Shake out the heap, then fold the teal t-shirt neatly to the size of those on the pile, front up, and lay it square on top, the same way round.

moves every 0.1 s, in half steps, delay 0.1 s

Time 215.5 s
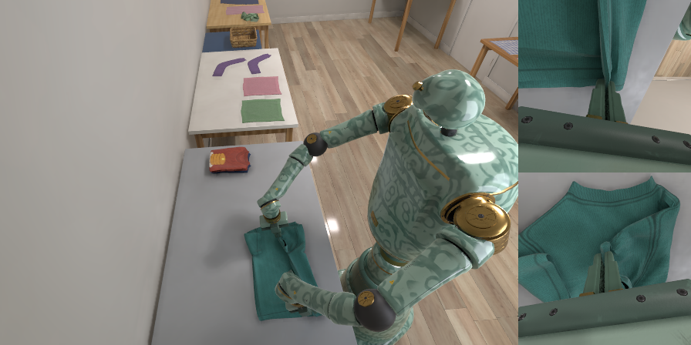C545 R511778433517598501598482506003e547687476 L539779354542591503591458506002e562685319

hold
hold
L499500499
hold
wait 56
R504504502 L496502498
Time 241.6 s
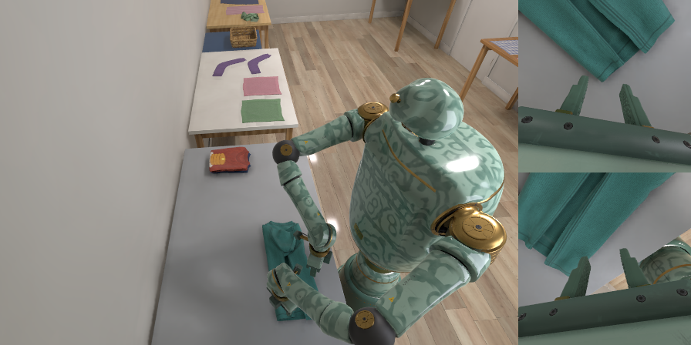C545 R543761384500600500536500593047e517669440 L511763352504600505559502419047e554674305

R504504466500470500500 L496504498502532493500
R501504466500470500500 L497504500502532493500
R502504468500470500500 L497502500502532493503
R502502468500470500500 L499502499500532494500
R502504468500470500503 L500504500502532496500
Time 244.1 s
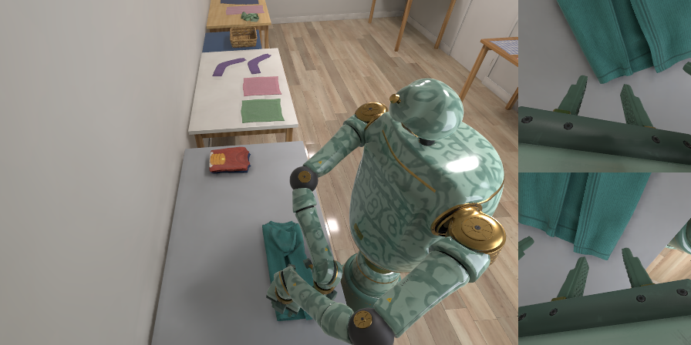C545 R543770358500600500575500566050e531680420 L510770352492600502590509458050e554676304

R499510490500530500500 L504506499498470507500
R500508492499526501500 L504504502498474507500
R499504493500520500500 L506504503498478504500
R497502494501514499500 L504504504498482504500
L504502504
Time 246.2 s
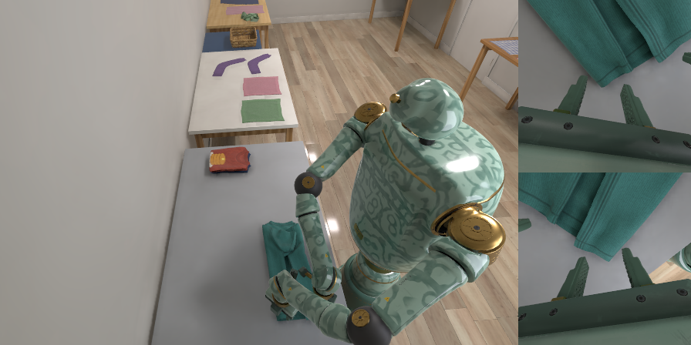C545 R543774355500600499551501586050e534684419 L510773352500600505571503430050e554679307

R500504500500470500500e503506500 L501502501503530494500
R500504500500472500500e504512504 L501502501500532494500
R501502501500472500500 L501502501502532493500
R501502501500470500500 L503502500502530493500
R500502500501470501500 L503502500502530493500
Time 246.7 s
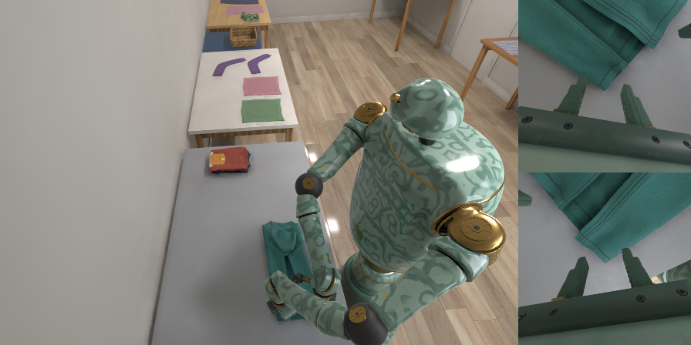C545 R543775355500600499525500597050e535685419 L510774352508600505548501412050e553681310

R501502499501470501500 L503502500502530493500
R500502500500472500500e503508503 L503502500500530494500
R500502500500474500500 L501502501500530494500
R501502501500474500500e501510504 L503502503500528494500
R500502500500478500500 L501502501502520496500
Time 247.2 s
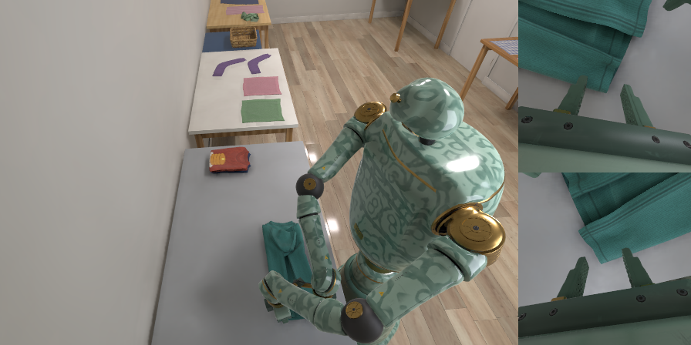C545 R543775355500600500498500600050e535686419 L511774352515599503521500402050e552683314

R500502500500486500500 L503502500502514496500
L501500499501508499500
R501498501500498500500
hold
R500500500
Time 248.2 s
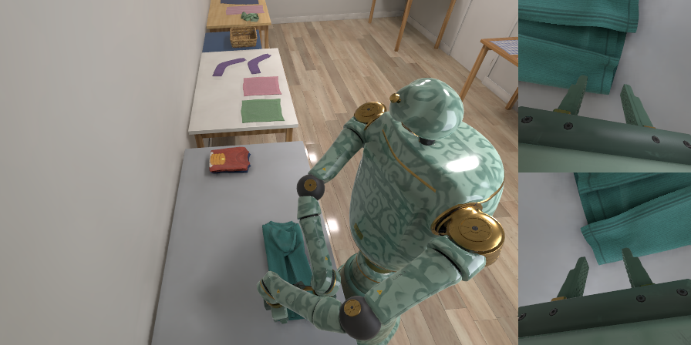C545 R543778355500600502488498599050e537687417 L511777352515599504512503401050e553685314

R503518497503500500500 L500518500508500506500
R500520500506500500500e524522491 L499518501508500506500
R500518500506500500500e526522492 L499518501506500506500
R503510500 L500512500503500503500
hold
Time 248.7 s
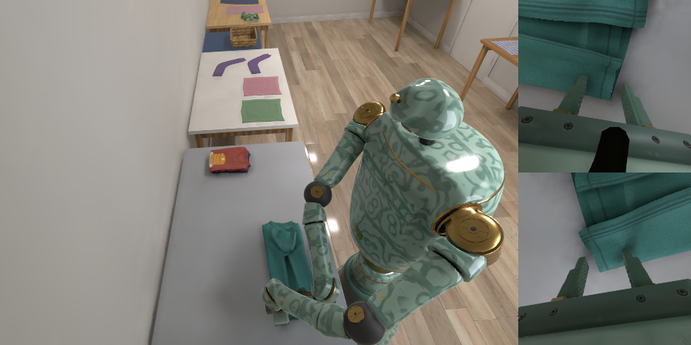C545 R543782355500600505488495599050e542691415 L511781352511599510511508401050e555688313

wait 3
R500500500
hold
R500502500 L501502501
R500504500 L501504501
R501504501 L501504501
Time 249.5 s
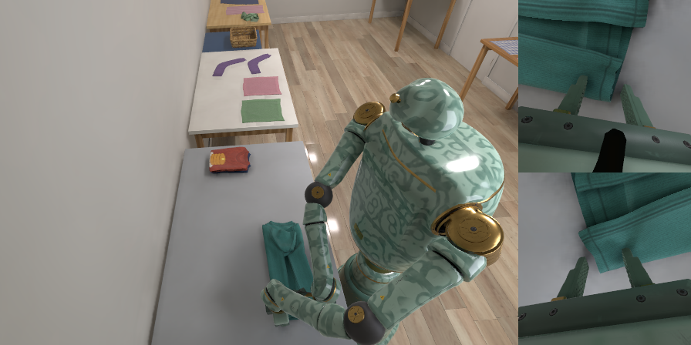C545 R543783355500600505488495599050e543692415 L511782352511599509511508401050e555688313

R501504501 L501504501
R500504500 L501504501
R500502503500500500489 L500502503500500500490
R500500506 L500502506
R498500507500500500485 L500502508501500501488
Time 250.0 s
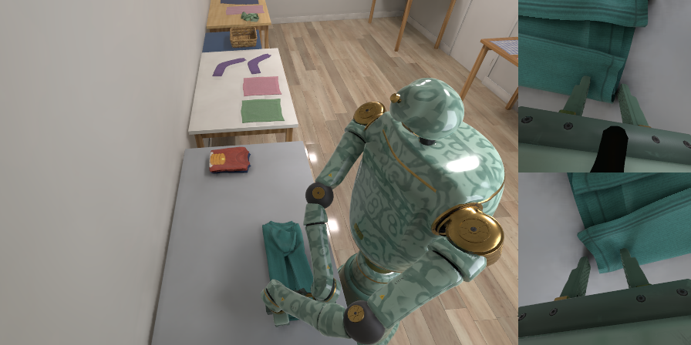C545 R543783355500600505488495599039e543692415 L511783352511599509511508401040e555689314

R498502507 L500502508
R500502508500500500490 L501502507500500500490
R500502508 L500502508
R498502510500500500490 L501504507500500500490
R498502510 L501504507
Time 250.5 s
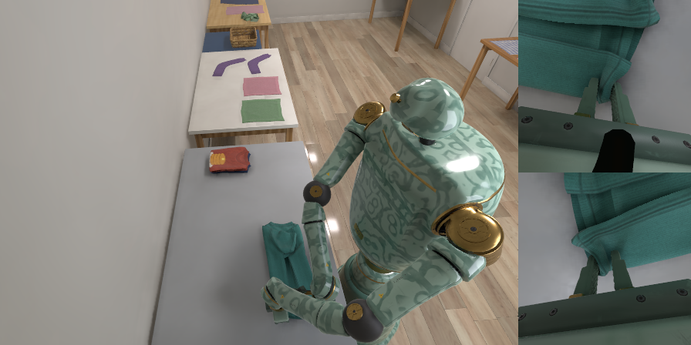C545 R543783357499600505488495599011e541692417 L510782355510599510511509401011e555689315

R500504508500500500495 L501504507499500499495
R500504508500500500495 L500504508499500499495
R500504508
L501504504
hold
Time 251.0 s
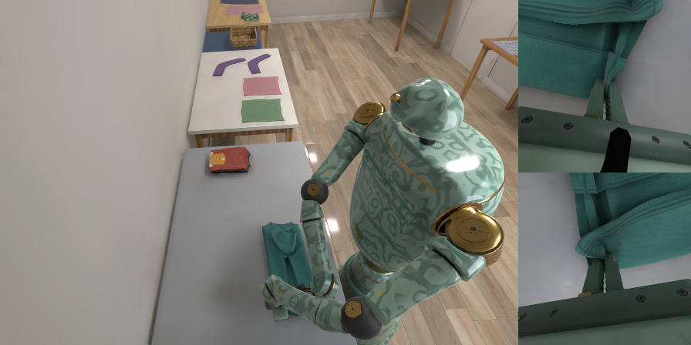C545 R543784359499600505488495599005e539692418 L510782356511599510512508401006e554689316

R500504503500502500490 L501504501500500500490
hold
hold
R500490503 L501492501
R500476506 L500478503499500499500
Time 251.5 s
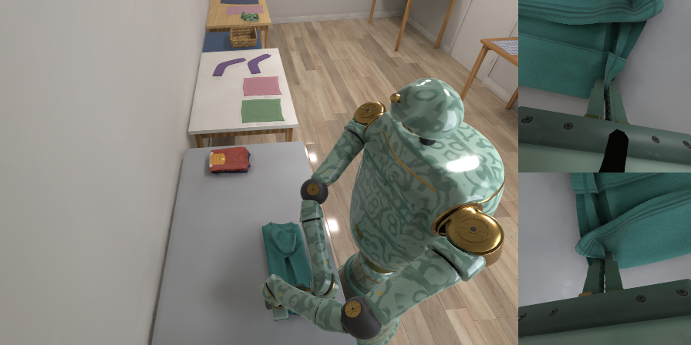C545 R543782359499600505489495599004e539691419 L510781357511599510512508401005e554689316

R500460511 L497462508496500498500
R498450518501498499500 L495448515496500498500
R498442527500498497500 L495442524496500498500
R498442530499500499500 L495442530496500498500
R496444537497500500500 L495444538496500498500
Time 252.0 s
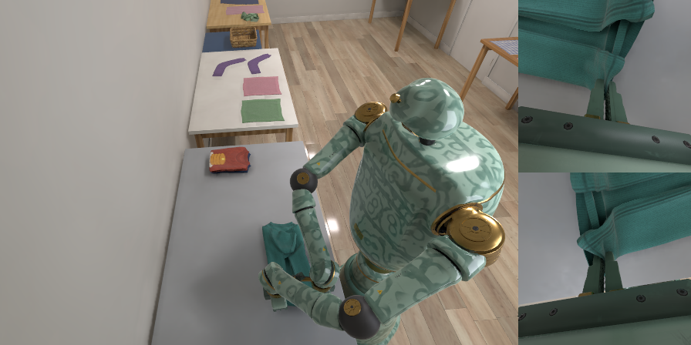C545 R542769365500600504488496599004e528682426 L509769361512599506512505401005e551682315

R496448542496500498500 L495448544496500498500
R497452547 L495452547494500500500
R495456549499500499500 L496456551e477468533
R493460554496500498500e470478562 L495460552496500498500
R494468558494500500500 L494466555494500500500
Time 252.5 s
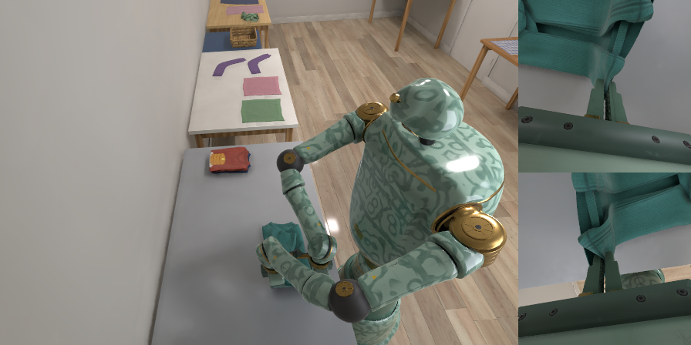C545 R541757377500600501488499599004e518673440 L507756374512599503512501401005e545674323

R494474561493500498500 L494472561492500500500
R494478561490500498500 L493476562489500500500
R493482562490500498500 L493482562489500500500
R494486564490500498500 L493484562489500500500
R494490561490500498500 L494488561490500498500
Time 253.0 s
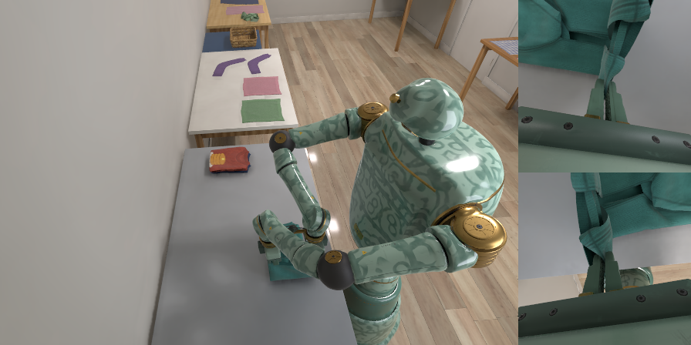C545 R538751396501600491488509599004e513669461 L505750393514599492512491401005e541671342

R496492554492500500500 L494492555492502500500
R496494542494500500500 L496496545493500501500
R496498531496500498500 L496496531496500501500
R498500516 L498498516
hold
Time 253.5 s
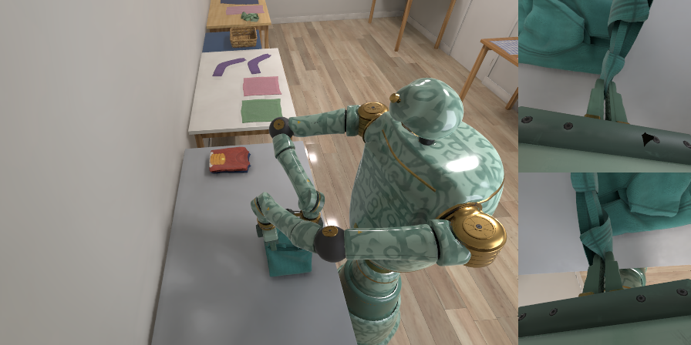C545 R537750405502599486488514598004e514668475 L504749402514598488511487402005e542672356

L501500499
hold
hold
L500498500499500499500
hold
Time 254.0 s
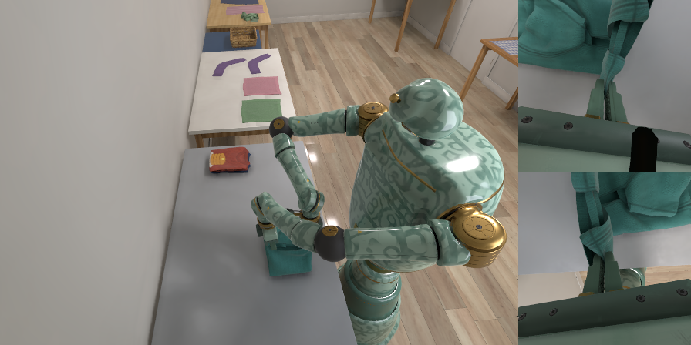C545 R537750405502599487488514598004e514668475 L504749401514598488511487402005e542672356

hold
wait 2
R501500499 L503500497
R503500494 L502500493500498500500 B500499498
R503498489500498500500 L502500484 B500497495
R503498483 L503500480500498500500 B500495493
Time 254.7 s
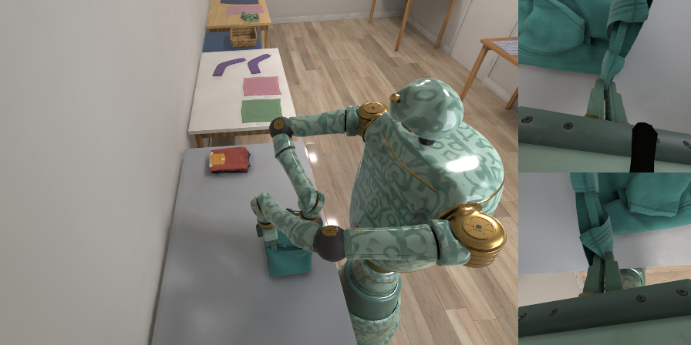C545 R537750404502599487488513598004e514668475 L504749401514598488512487402005e541672356

R505500479497496500500 L505498476499496501500 B500494491
R506500475497494500500 L506498469497494500500e495488469 B500493489
R506498469500494500500 L508500462499494499500e495488463 B501491486
R507498463500494500500 L507500458500494500500e495490455 B501490485
R507500461500494500500 L507500455500494500500 B500489483
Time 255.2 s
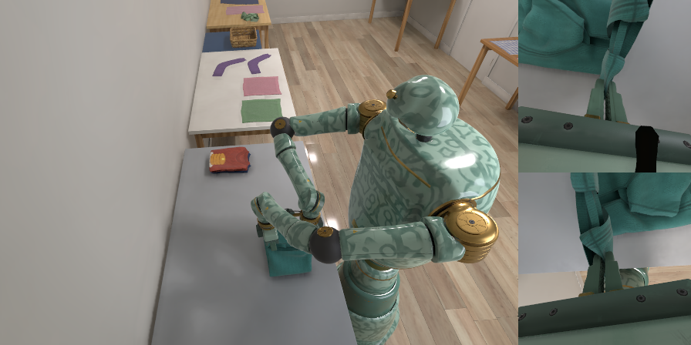C545 R537750404502599487488513598004e515668476 L504749401514598488512486402005e536669353

R508500459500492500500 L510498449499492499500 B500488482
R510498455499492501500 L511498445499492499500 B500487480
R510498452497492500500 L510500441500492500500 B500487479
R510498449499492499500 L510500438500492500500 B500486478
R510498446500490500500 L511498437499490499500 B501485477
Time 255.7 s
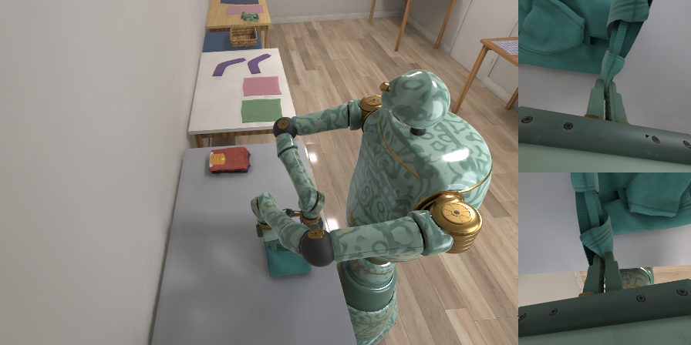C545 R537750404502599486488514598004e519670477 L504749401513598488512486402005e530667349

R511498445499490501500e504510449 L511498437499490499500 B501485477
R511500448499492501500e505512451 L511500437500490500500 B500485476
R511500448500490500500e507508449 L513500435500490500500e510486441 B500485476
R513498447499490499500 L513498435499492499500 B500485477
R510498446497492500500 L511498437499492499500 B500485477
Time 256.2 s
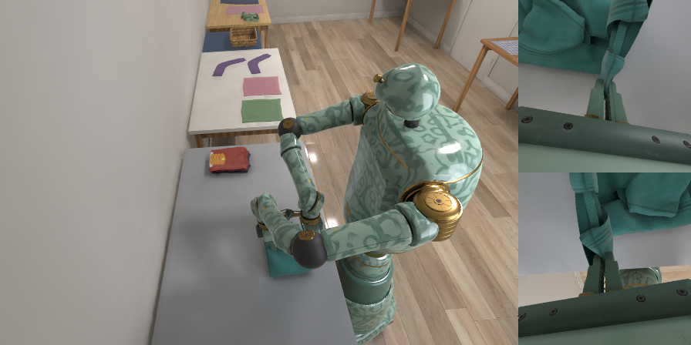C545 R537750404502599487488514598004e524671479 L504749401514598488512486402005e525664348

R510500449499492501500 L510500438499490499500 B500485477
R511498451500490500500 L510500441500490500500 B501486478
R510498452500490500500 L511498442500492500500 B501487480
R508500454500492500500 L511498445499494499500 B500488481
R508500459499494501500 L508500451499494499500 B500488482
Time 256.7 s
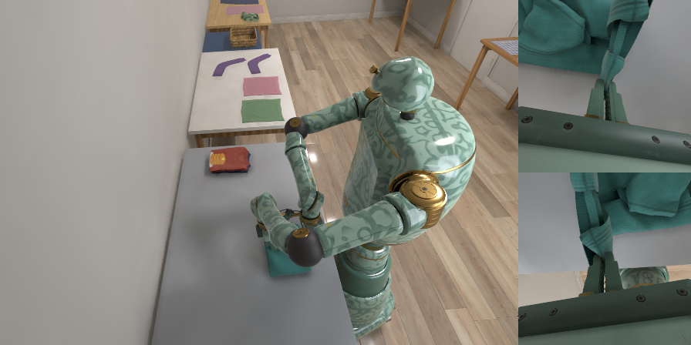C545 R537750404502599487488514598004e530672480 L504749401514598488512487402005e523663348

R508498465499494501500 L508500456499494501500 B500489483
R506498469500494500500 L507498461499494501500 B500490485
R505500470499496499500 L505498465499494499500 B500492487
R506500475499496499500 L505500470 B501493490
R506500480 L506500478500496500500 B501495492
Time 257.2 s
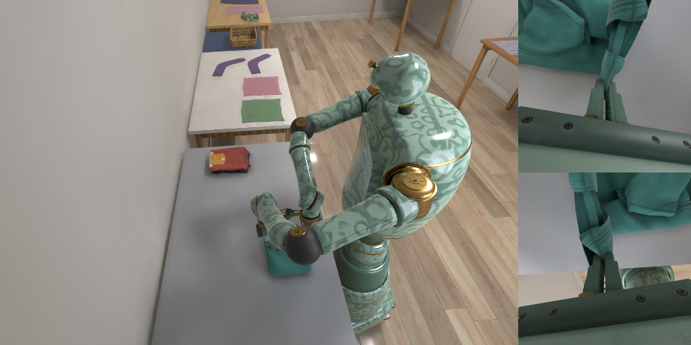C545 R537750404502599486489514598004e535672481 L504749401514598488512486402005e521662349

R503500486499498501500 L503500483 B500496494
R500498492 L502498490 B500498496
R502498496 L503498494
hold
hold
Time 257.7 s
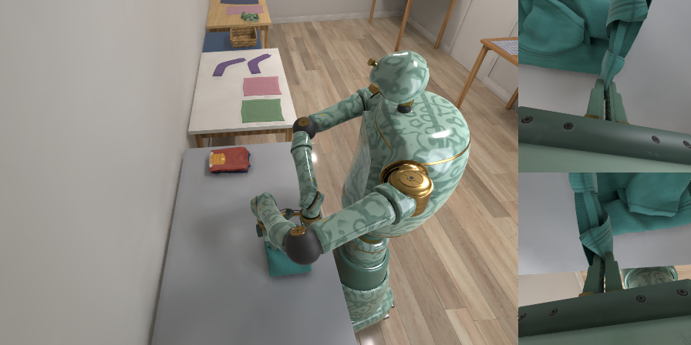C545 R537750404502599486488514598004e536673481 L504749401514598488512486402005e521662348

hold
hold
R500500508497500500500 L500500508497500500500
R500502520 L500502520
R499504531496500498500 L498504532494500500500
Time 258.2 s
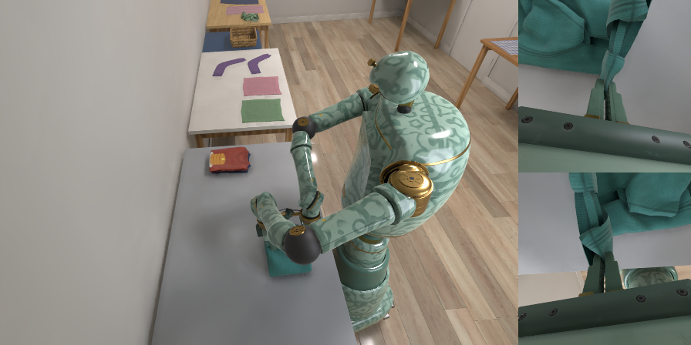C545 R537750406502599485488515598004e535673483 L504749403514598487512485402005e520662351

R498504538493500498500 L496504540494500500500
R496508542492500500500 L496508542492500500500
R496512545493500498500 L496512545492500500500
R496514545493500498500 L495514547492500500500
R498516544492500500500 L496516545492500500500
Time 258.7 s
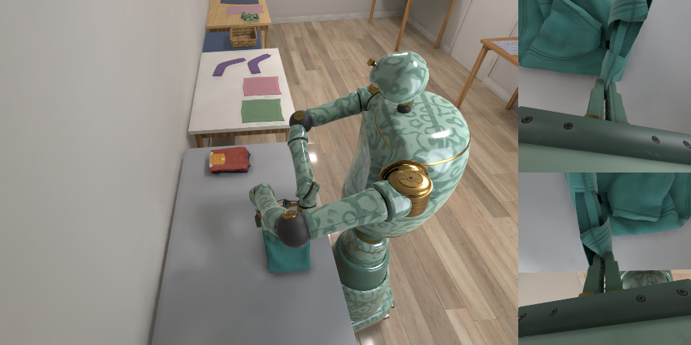C545 R536753417503598478489522597004e534675498 L503752414515597480512478403005e516665366

R498520544492500500500 L498518544492500500500
R496520542492500500500 L496520542492500500500
R496522542492500500500 L496522542492500500500
R498526541493500498500 L498526541493500501500
R498532538493500498500 L495530538493502501500
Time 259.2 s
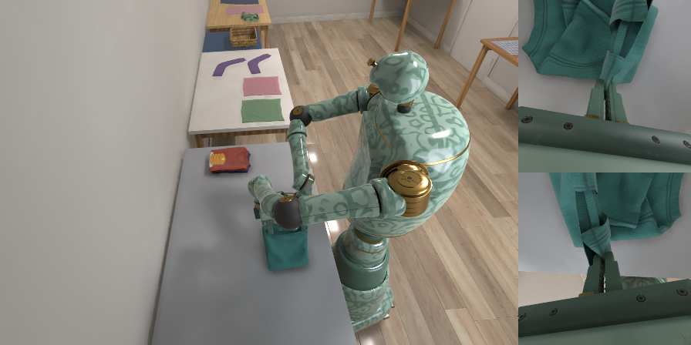C545 R535759429503596471489529595004e536679512 L502759426516595472512470405005e516671383

R496534534493500498500 L496532534493502501500
R495536532492500500500 L498534532494500500500
R496536531493500501500 L496536531494500500500
R498538527494500500500 L498536527494500500500
R497536523494500500500 L498534521496500501500
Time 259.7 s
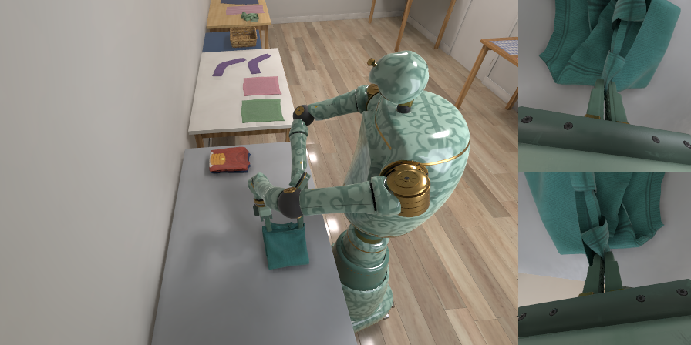C545 R534769438504594465489535593004e541685521 L501768435517593467511465407005e521680398

R498528516 L500528517496500501500
R500520511497500500500 L498520513
L500512506
R500502503
hold
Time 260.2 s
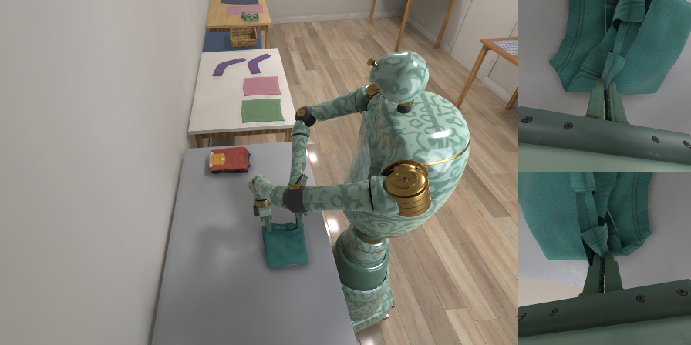C545 R534774440504593463489538592004e543688523 L500773437516592465511463408005e525685405

hold
L500498500
hold
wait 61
R500504506497500500500 L498504507494500500500
R500508511494500500500 L498508513493500498500
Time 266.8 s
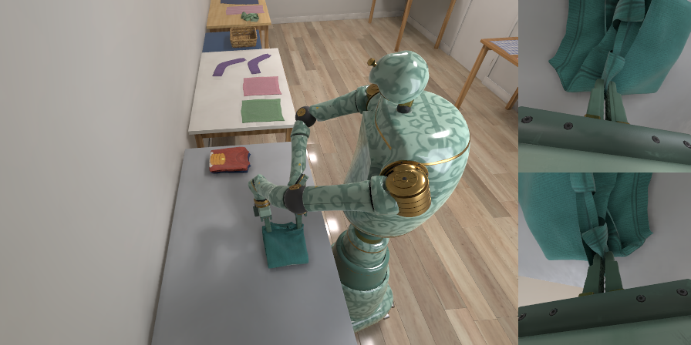C545 R533774441504593462489538592004e543688524 L500774438517592464511462408005e526686407

R500510517493500498500 L500508517492500500500
R498510516493500498500 L501508516493500501500
hold
R501500501
hold
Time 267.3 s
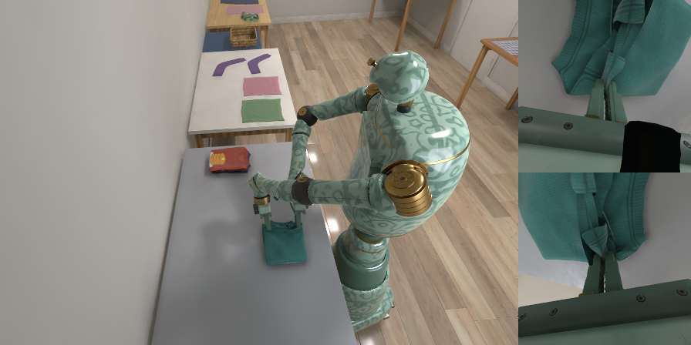C545 R533776443505591458489542590004e545689527 L500775441517590460511458410005e533689417

hold
hold
hold
hold
R500498503500500500510 L498498504500500500510
R500496508500500500522 L500496508500500500521
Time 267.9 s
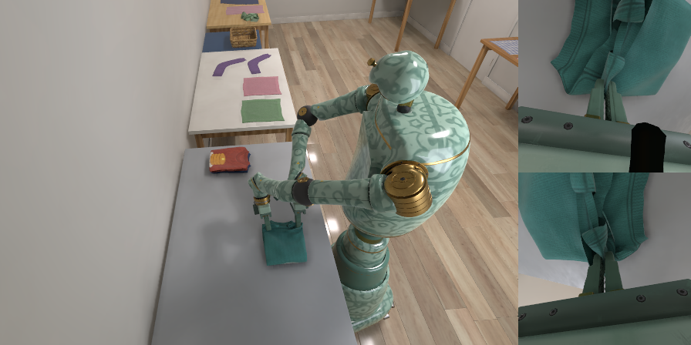C545 R533776443505591458489542590004e545689527 L500775440517590460511458410005e533689417

R500494511 L501494513
R500494511 L501494513
R500494514 L500494514503500500500
R500494520504500502500 L498494518506500500500
R496492528510500502500 L496490528508500500500e522496532
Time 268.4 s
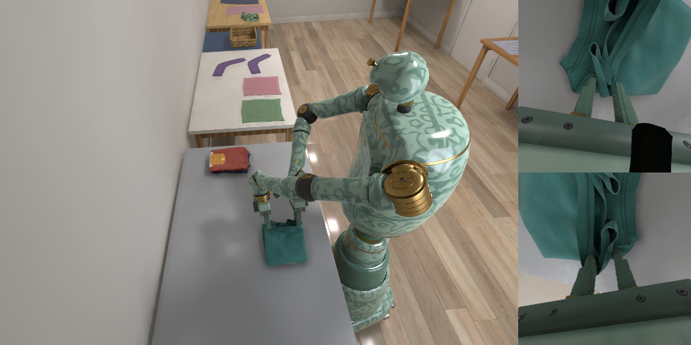C545 R533775447505591459489542590026e545687530 L499774444517591461511459409026e537689423

R496488534511500500500 L498488535510500502500e512492522
R498484530514500500500 L496486531513500502500e468482470
R500482520516500502500 L497484520516500502500e438476432
R498480510517500503500 L497478511518500502500e440472425
R500476506518500502500e485478484 L500474506518500502500
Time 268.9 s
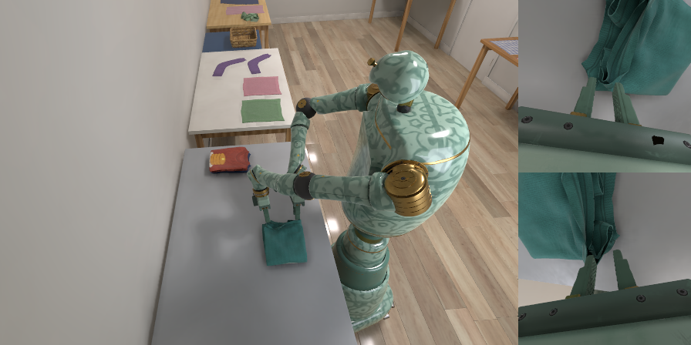C545 R532771454503595470489530595026e542681531 L499771451516595472511470405026e529684415

R503474503517500500500 L501474501518500502500
R501478499514500500500 L501478499516500502500
R500486497510500502500 L500484497508500500500
L500492497504500499500
hold
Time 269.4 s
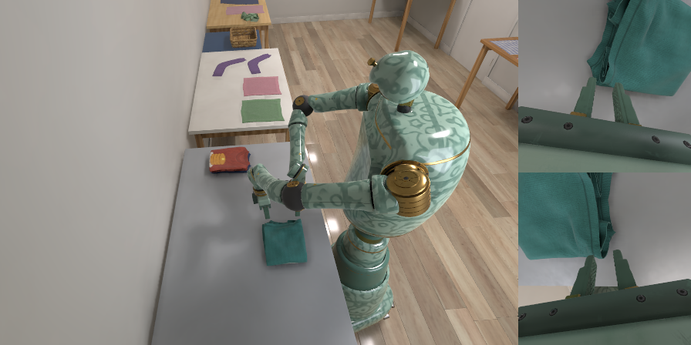C545 R532766454502598482488518598026e539677527 L498765451514598484511482402026e522680403

R501498501
hold
R500496506501502501503 L500500500500500500503
R500492520503502503500 L500498497
R498486538503504506504 L499498496500500500505
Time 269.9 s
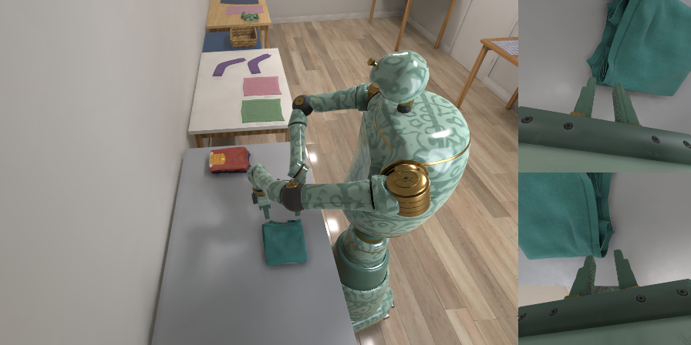C545 R532765455501599483489517598029e540675529 L498765451514598484511483402029e522680403

R497480558504506510500 L496496493
R497476572504508513506 L495496491500502500505
R495472579505508514500 L495496491
R494472583507508516506 L496498490500502500505
R495472585508510514500 L495496489
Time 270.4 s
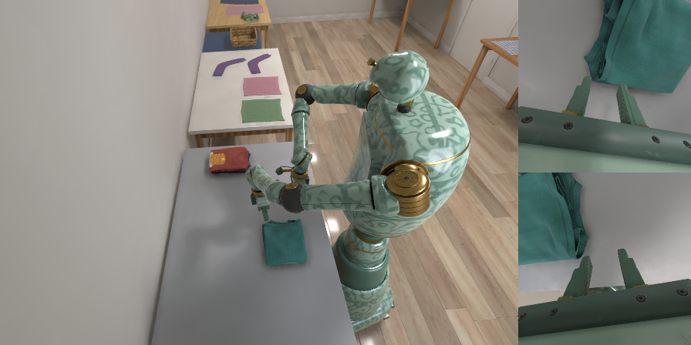C545 R530758476487598488494512599045e546668544 L497764449514598484510483402043e521679401

R494470586508510514506 L495496489500502500505
R494470586505508514500 L496496490
R497470586505510514505 L496496490500502500506
R497470586507510516500 L493496490
R494470586507510516506 L495498489500502500505
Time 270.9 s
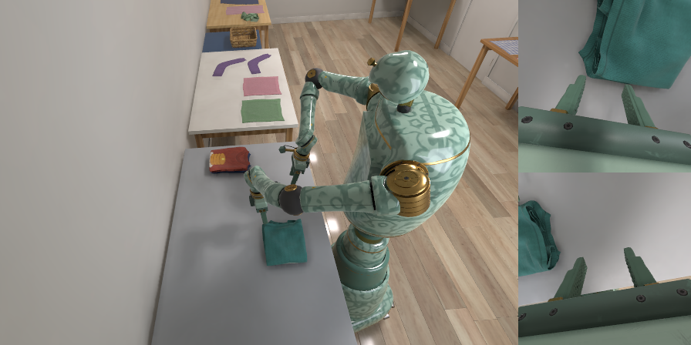C545 R529751497474596494501507600056e560659562 L496763447514598484509483402054e520679399

R494470586508510514500e572482553 L496498490
R495470585508508514505e582496549 L496496490500502500504
R495472579507508513500e582498543 L495496491
R497476569505508511503e573496533 L495496491499502501503
R497480555504506510500 L496496493
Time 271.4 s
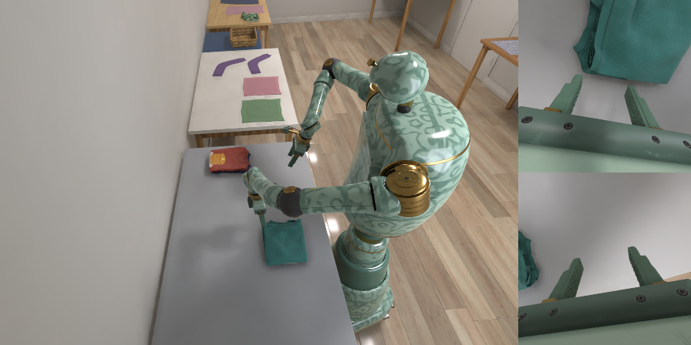C545 R527743519462592502509502600070e581657574 L494763444514598484507483402066e520678397

R498486538504504507500 L497498494
hold
R500498503
hold
hold
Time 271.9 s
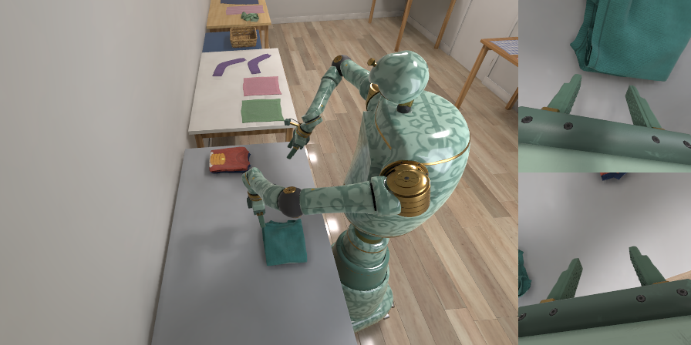C545 R527741526458591505511500599070e586656576 L493763443513598483507482402066e519678396

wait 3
L501498501
hold
hold
L501500499
hold
hold
R504500496497502500500
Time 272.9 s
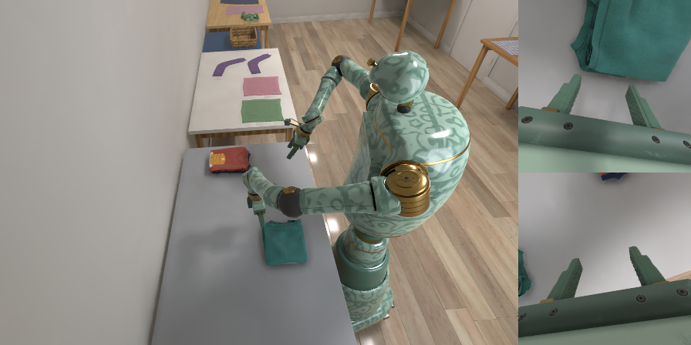C545 R527741526458591505511500599070e586656576 L494763443513598483507482402066e519678396

R507504490492506497500
R512506486487510493500
R515506481485512490500
R518508475480516488500
R521508469475520485500e497498500
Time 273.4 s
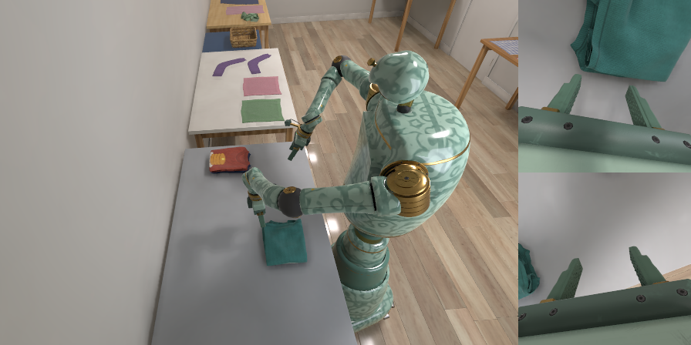C545 R529742522464593498519509598070e586657576 L494763443513598483507482402066e519678396

R523508464471524484500e494492500
R525506460468528481500e496498498
R527502453465532478500e497500500
R527498447462538475500e497502500
R525492443458542471500e494502497
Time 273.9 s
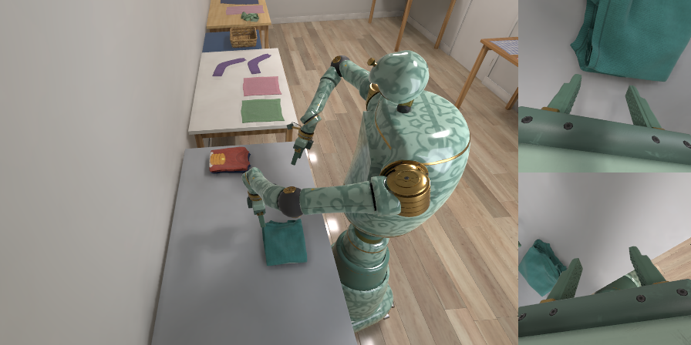C545 R536744512478595479548530583070e584657575 L494763443513598483507482402066e520678396

R523486440455546468500e496500498
R517480437456550465500e494498500
R511474437453556462500e494502497
R503466436451560458500e496502498
R496460438452564455500e494504497
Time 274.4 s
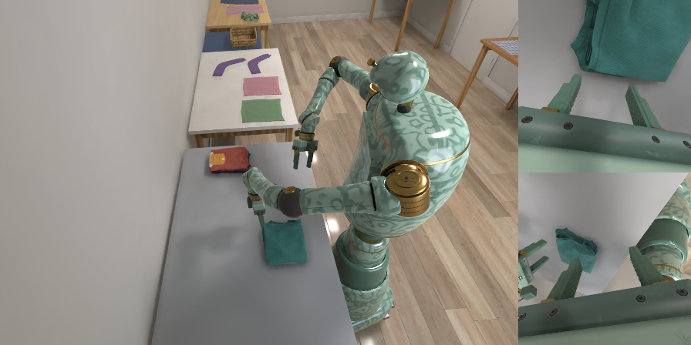C545 R540739495490585448588532534070e583657575 L494763443513598483507482402066e519678396

R486456442450568451500e494504497
R473452448450570448500e492500497
R461450457450574445500e492500497
R453452468450576442500e494504497
R445458477452578438500e494506497
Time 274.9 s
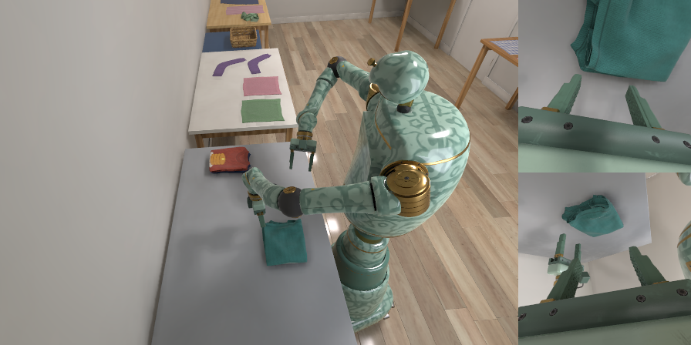C545 R533727481482562423592484465070e581657574 L494763443513598483507482402066e519678396

R438464490451580437500e494506497
R433470503452580435500
R432482515453580434500
R431492527453582434500
R438504537455582432500
